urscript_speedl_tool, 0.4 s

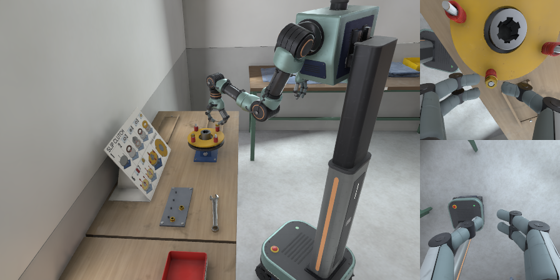R 503 659 1625, 0 100 0, 74 0 67, 22, tips 0 -20 145, 12 19 146, -12 19 147. L 7 695 1376, 0 100 0, -81 0 58, 29, tips 0 24 129, 12 -22 130, -12 -21 130. Base. Camera 1699, -2 50 87, 100 4 0

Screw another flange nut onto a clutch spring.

speedl(in_tool([0.000, 0.000, 0.000, 0.00, 0.00, 0.00]), a=5) # right
rq_move(211) # right
set_thumb([0.000, 0.000, 0.000]) # right
set_index([0.000, 0.000, 0.000]) # right
set_middle([0.000, 0.000, 0.000]) # right
speedl(in_tool([0.236, -0.065, -0.020, -0.01, 0.00, -0.98]), a=5) # left
rq_move(194) # left
set_thumb([0.000, 0.000, 0.000]) # left
set_index([0.000, 0.000, 0.000]) # left
set_middle([0.000, 0.000, 0.000]) # left
set_base([0.000, 0.000, 0.000])
